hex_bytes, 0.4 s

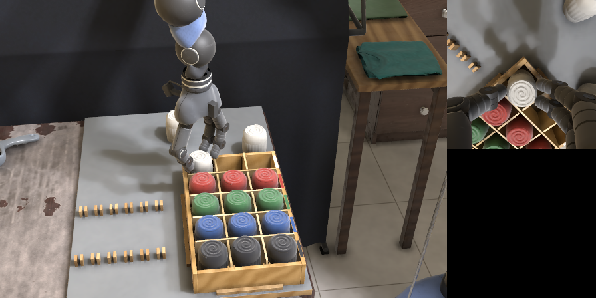R -58 866 1093, 0 100 0, 62 0 78, 46, tips 0 -35 176, 15 32 178, -15 33 178. Camera 972, 0 61 79, 100 1 0

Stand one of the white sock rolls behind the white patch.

8058028158008007FFA4E8007AC80480085780A80085F80B
